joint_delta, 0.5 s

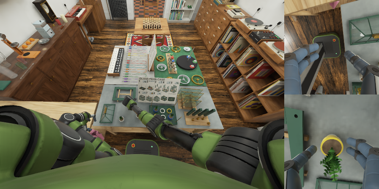R joints -45 27 43 -28 -37 -135, 512 165 46, 0 0 -100, -95 -31 0, 63, tips 0 -41 145, 12 40 146, -12 39 146. L joints 58 -17 126 34 -101 118, 255 411 215, -14 -6 -99, 96 -26 -12, 55, tips 0 37 145, 12 -36 146, -12 -35 146. Torso joints 816. Base. Camera 100 6 986, 51 3 -86, 5 -100 0

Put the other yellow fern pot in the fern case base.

R500504489497505504491t500508500i500492500m500492500 L500500500500500500501t500500500i500500500m500500500 B500500500
